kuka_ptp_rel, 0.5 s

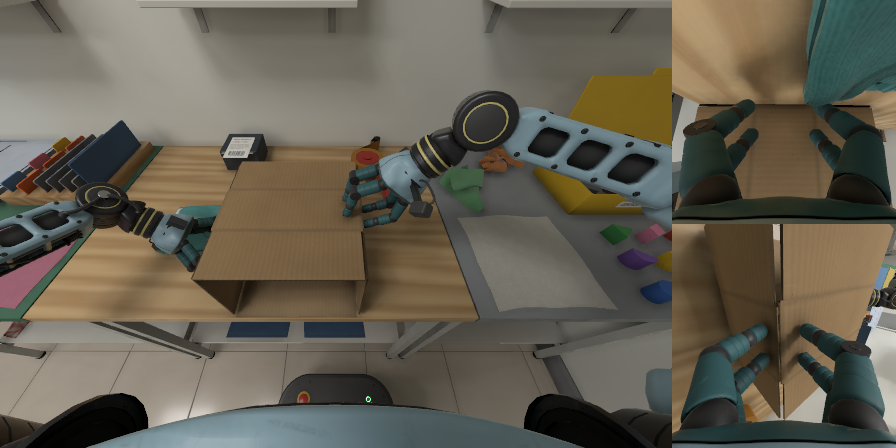R joints 98 55 -87 118 117 -60 -30, 410 -41 186, 0 65 -76, 0 76 65, 32, tips 18 -25 131, 19 24 131, -19 24 131, -19 -25 131. L joints 79 84 -95 104 -46 64 2, 410 267 43, 0 -73 -68, 100 0 0, 60, tips 18 38 131, 19 -38 131, -19 -38 131, -19 38 131. Torso joints 624. Base. Head 0 52. Camera 129 1 498, 62 0 -78, 0 -100 0

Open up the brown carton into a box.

R: PTP_REL {A1 -0.35, A2 3.41, A3 1.32, A4 0.26, A5 1.76, A6 -2.32, A7 -2.65}
R: GRIP(34.3)
L: GRIP(60.4)
